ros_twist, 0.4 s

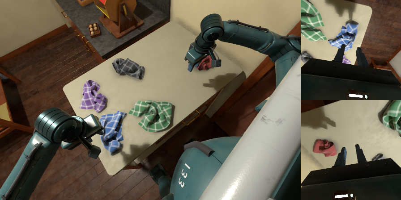R 411 -264 987, 12 1 -99, -5 100 0, 29. L 377 232 1014, 10 0 -99, 0 100 0, 35. Base. Camera 153 85 1505, 41 -17 -90, -56 -83 -9

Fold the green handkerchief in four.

right_twist: {linear: {x: -0.023, y: 0.068, z: 0.011}, angular: {x: 0.02, y: -0.04, z: 0.08}}
right_gripper: {position: 0.029}
left_twist: {linear: {x: 0.000, y: 0.000, z: 0.000}, angular: {x: 0.00, y: 0.00, z: 0.00}}
left_gripper: {position: 0.035}
cmd_vel: {linear: {x: 0.000, y: 0.000}, angular: {z: 0.000}}
